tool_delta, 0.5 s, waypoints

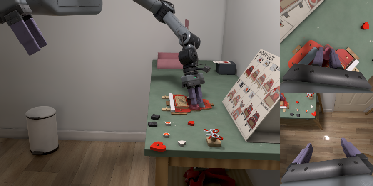R -248 95 687, 43 90 6, 16 -1 -99, 94. L 259 418 1211, 19 93 -32, -86 0 -51, 24. Camera 456, 0 30 95, 100 0 0

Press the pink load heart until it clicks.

R500500500 L495501516500500500500
